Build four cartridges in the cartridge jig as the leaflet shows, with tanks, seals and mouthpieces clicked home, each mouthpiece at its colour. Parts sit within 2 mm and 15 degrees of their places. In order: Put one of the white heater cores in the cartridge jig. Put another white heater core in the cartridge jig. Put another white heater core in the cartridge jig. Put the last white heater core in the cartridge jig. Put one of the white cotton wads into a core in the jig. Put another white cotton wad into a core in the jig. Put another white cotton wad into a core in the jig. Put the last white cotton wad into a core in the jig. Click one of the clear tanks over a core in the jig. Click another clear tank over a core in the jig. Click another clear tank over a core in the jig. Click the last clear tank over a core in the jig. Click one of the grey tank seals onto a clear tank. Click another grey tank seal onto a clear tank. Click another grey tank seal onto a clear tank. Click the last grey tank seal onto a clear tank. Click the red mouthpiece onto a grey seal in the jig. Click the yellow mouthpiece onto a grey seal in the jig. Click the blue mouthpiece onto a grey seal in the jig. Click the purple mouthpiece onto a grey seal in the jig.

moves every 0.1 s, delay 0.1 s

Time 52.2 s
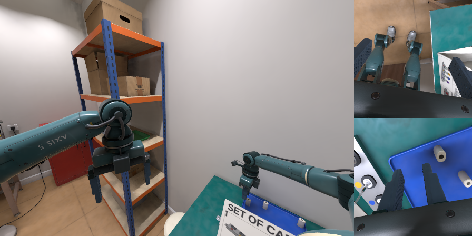C514 R589636375498600500575502566027e609561305 L465568317500600500588500547110e410538271

R515521510501502499500
R507513505
R502505501
hold
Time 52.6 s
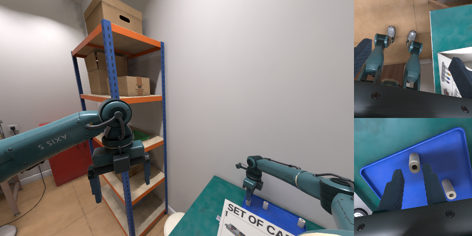C514 R597644380498600500577501564027e604567308 L465568317500600500588500547110e410538271

hold
R500508501500501500500
R500517502
R500518502500501500500
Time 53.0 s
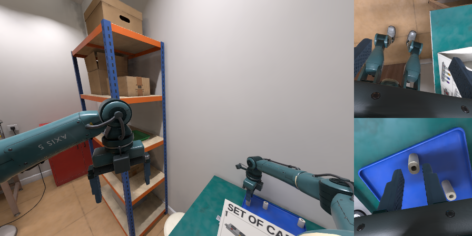C514 R597646380499600500577501563027e604567309 L465568317500600500588500547110e410538271

R499513500
R500507500
R500502500
hold
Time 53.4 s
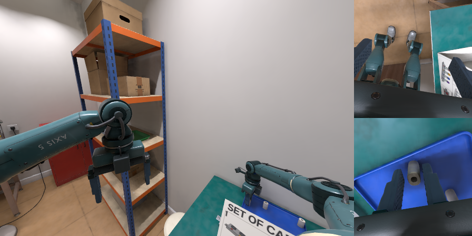C514 R597652380499600500578501563027e602571310 L465568317500600500588500547110e410538271

hold
R500500500500500500473
hold
hold
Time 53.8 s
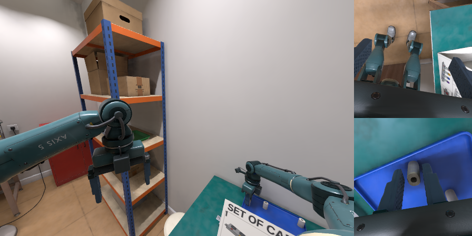C514 R597652380499600500578501563022e602571310 L465568317500600500588500547110e410538271

hold
hold
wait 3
R498486496500499500500
R494472492500498500500
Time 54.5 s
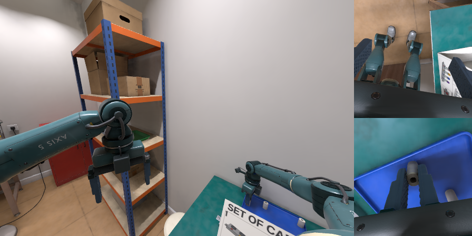C514 R597652380499600500578501563015e602571310 L465568317500600500588500547110e410538271

R488469483500496500500
R481472473500495501500
R477475468499495501500
R476477467499495500500
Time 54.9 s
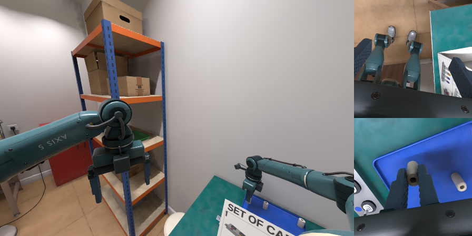C514 R592639373499600501574500567015e610560303 L465568317500600500588500547110e410538271

R475479467500495500500
R475480467500495501500
R476483467499495501500
R477487469499495500500
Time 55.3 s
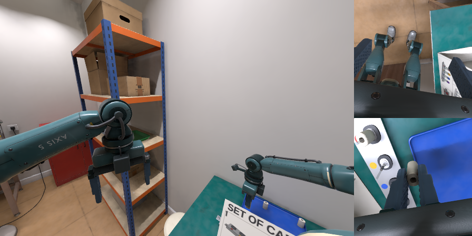C514 R581629358499600501569500572015e615548296 L465568317500600500588500547110e410538271

R482498477499496500500
R488507486499497501500
R494507493
hold
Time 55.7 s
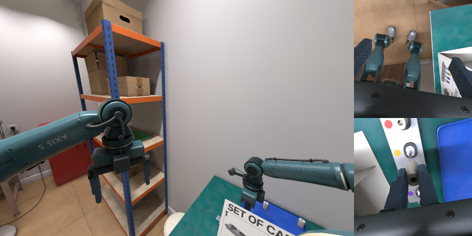C514 R573628347499600500564501576015e617544293 L465568317500600500588500547110e410538271

R500500500
hold
hold
R500503501501501499500
R499507501
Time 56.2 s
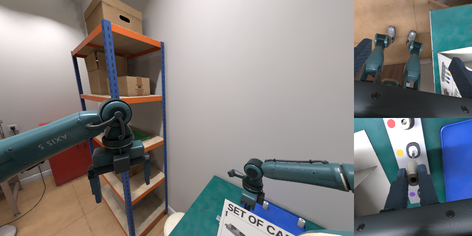C514 R573628347499600500564501576015e617544293 L465568317500600500588500547110e410538271

R499511500
R500513500
R500516500
R500519500
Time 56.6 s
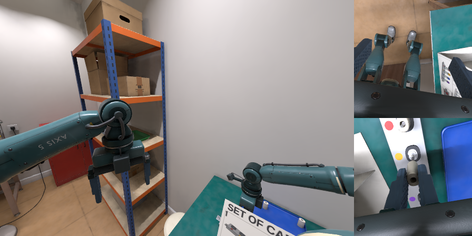C514 R572634347499600500565500576015e616546294 L465568317500600500588500547110e410538271

R500519500
R500517500
R500515500
R500512500
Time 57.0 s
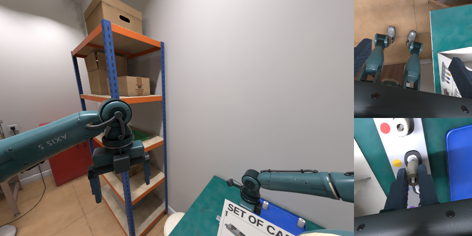C514 R572642347499600500565500576015e615550296 L465568317500600500588500547110e410538271

R500509500
R500506500
hold
hold
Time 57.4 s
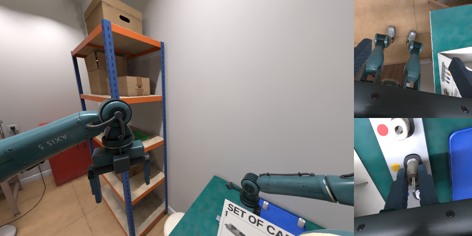C514 R572645347499600500565500576015e614552297 L465568317500600500588500547110e410538271

R500500500500500500514
R500500500500500500509
hold
hold
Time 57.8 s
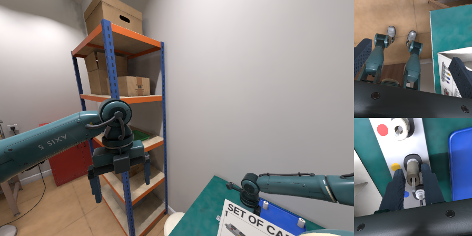C514 R572645347500600500565500576024e614552297 L465568317500600500588500547110e410538271

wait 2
R500484500500503500506
R502468500500508500500
R512462501500517500500
R523464502500525500500e507477483
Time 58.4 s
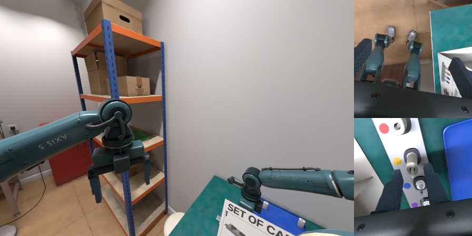C514 R573636347500600501572500570030e616548296 L465568317500600500588500547110e410538271

R535477503500529500500e506481483
R544492503500530501500e504484486
R548503504499529501500
R548507505499529500500
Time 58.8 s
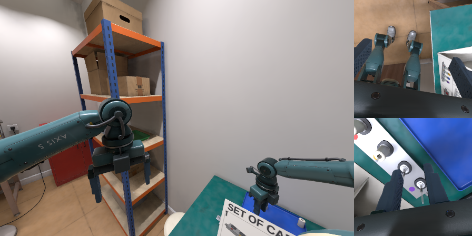C514 R590628349499600500595501532030e618539288 L465568317500600500588500547110e410538271

R547509504500529499500
R547510504500529500500
R548510504500529500500
R548510504500528500500
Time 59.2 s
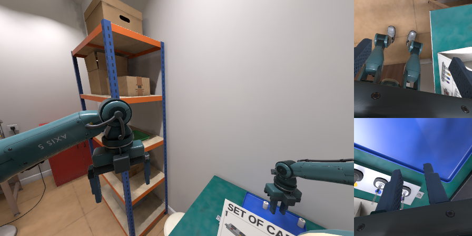C514 R611632351499600500599501487030e618537287 L465568317500600500588500547110e410538271

R547510504500528500500
R547510504500529500500
R544512504500528500500
R540515504500526499500
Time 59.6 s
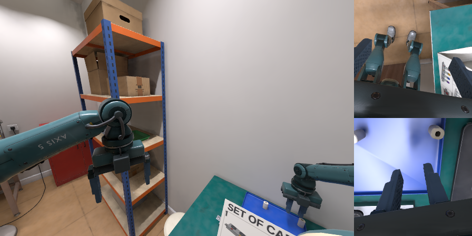C514 R632637353498600500584502446030e618542290 L465568317500600500588500547110e410538271

R529518503500521499500
R516518501500515499500
R507511501
R503503500500502500500
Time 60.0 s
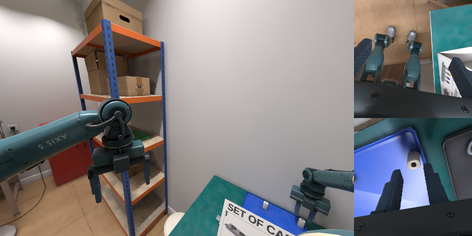C514 R643644354498600500565501424030e616550295 L465568317500600500588500547110e410538271

hold
R500500500
R500502501
R500509501501500499500
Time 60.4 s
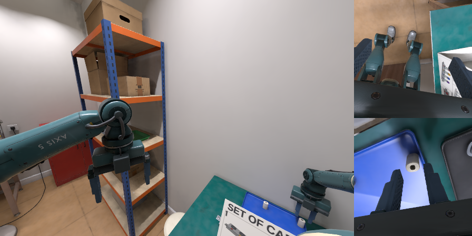C514 R643644354498600500565501424030e615551296 L465568317500600500588500547110e410538271

R500516501501501499500
R500517501
R500513501
R500507500
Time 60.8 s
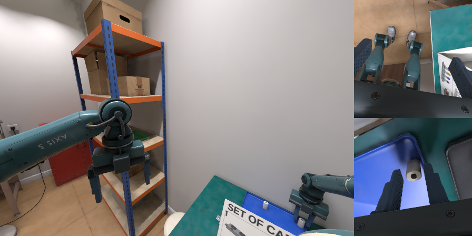C514 R643651354499600501564501423030e614555297 L465568317500600500588500547110e410538271

hold
hold
hold
R500500500500500500470
hold
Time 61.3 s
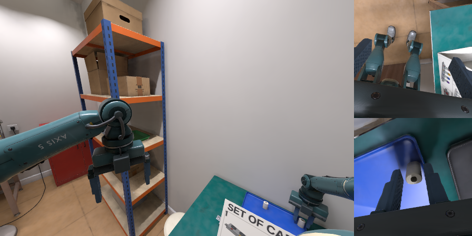C514 R643652354499600501564501423030e614556298 L465568317500600500588500547110e410538271

hold
hold
hold
hold
R493485498500499500500
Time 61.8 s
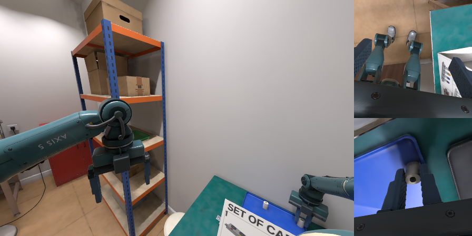C514 R643652354499600501564501423020e614556298 L465568317500600500588500547110e410538271

R485471495500498500500
R473469492500497500500
R460475489500497501500
R455480488500497501500
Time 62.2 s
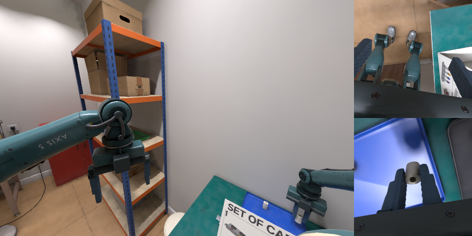C514 R634641352499600501567501426020e617545293 L465568317500600500588500547110e410538271

R453482487500496501500
R452483487499496501500e502481486
R452483486499497500500
R452483487500497500500
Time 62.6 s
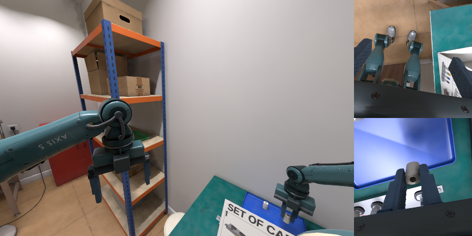C514 R613633346499600501571501429020e618534286 L465568317500600500588500547110e410538271

R453485487500496501500
R453487487500496501500
R456491488499497500500
R466501491499498500500
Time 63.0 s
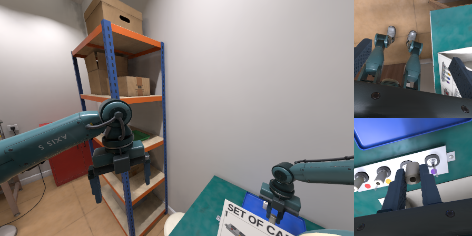C514 R592626340499600501575501433020e618529283 L465568317499600500588500547110e410538271

R478509494500498501500
R490508497
R497503499
hold
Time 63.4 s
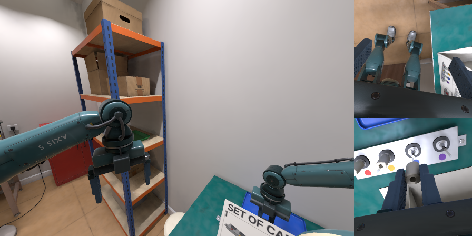C514 R584629337499600500576501435020e618530285 L465568317500600500588500547110e410538271

hold
R500504501
R500508501
R500511500
R500512499
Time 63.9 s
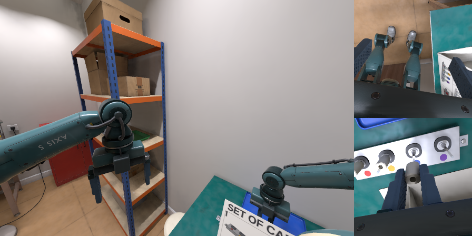C514 R584630337498600500576501435020e618531286 L465568317500600500588500547110e410538271

R500516500
R499519500
R500519500
R500517500
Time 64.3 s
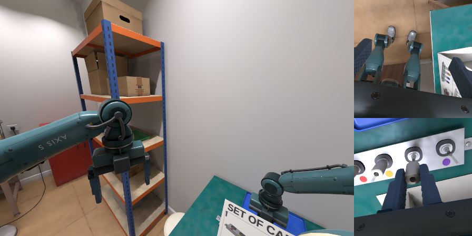C514 R584637337499600500576501435020e617535288 L465568317500600500588500547110e410538271

R500515500
R500512500
R500508500
R500505500
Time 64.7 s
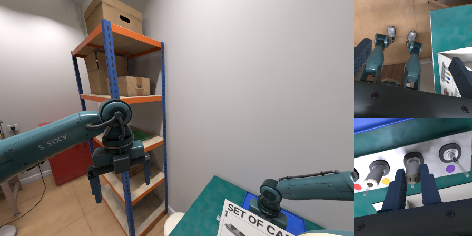C514 R584644337499600500576501435020e617539291 L465568317500600500588500547110e410538271

R500503500
hold
hold
R500501500500500500515
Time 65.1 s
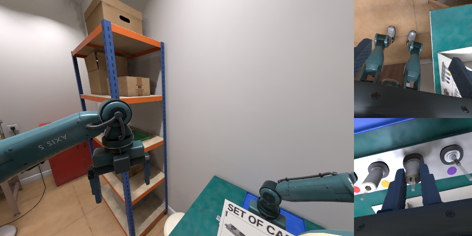C514 R584645337499600500576501435020e617540291 L465568317500600500588500547110e410538271

R500501500500500500509
hold
hold
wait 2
R505487506500502500500
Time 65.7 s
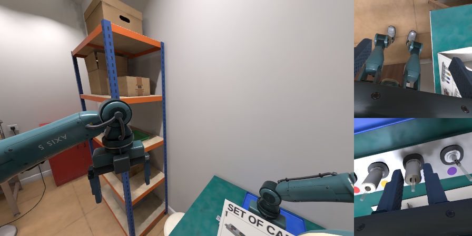C514 R584646337499600500576501435029e617540291 L465568317500600500588500547110e410538271

R512476513500505500500
R521480523500508500503
R528490532500510500500
R533498537500511500500
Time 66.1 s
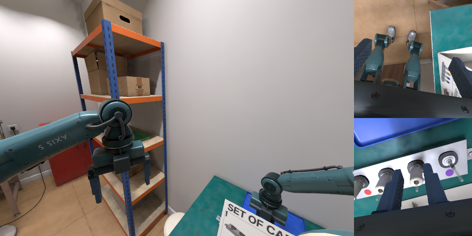C514 R589639343499600501571501430030e617538290 L465568317500600500588500547110e410538271

R533501538500511500500
R533501538500511500500
R533502538500511500500
R532505537500510499500
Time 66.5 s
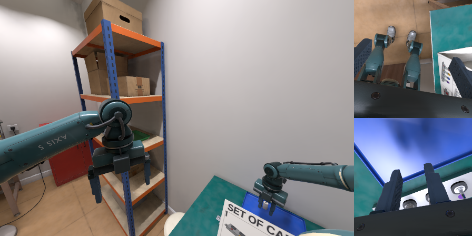C514 R604638360498600500558501419032e616547295 L465568317500600500588500547110e410538271

R529508533500510499500
R522513524500508499500
R513516515501505499500
R506511507501503499500
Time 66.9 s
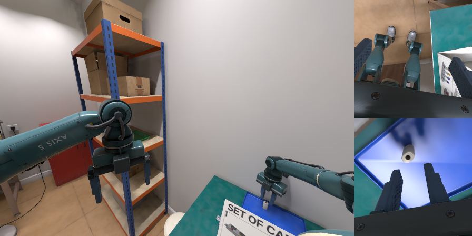C514 R616642374498600500546501411032e609562303 L465568317500600500588500547110e409538271

R502504502
hold
hold
R500509500
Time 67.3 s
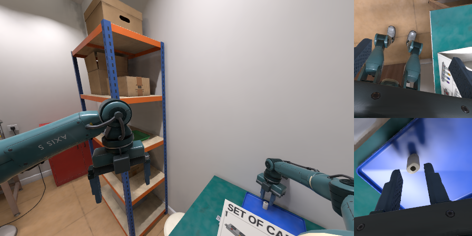C514 R617645376498600501543501410032e608565305 L465568317500600500588500547110e410538271

R500517500
R499517500
R500513500
R500507500
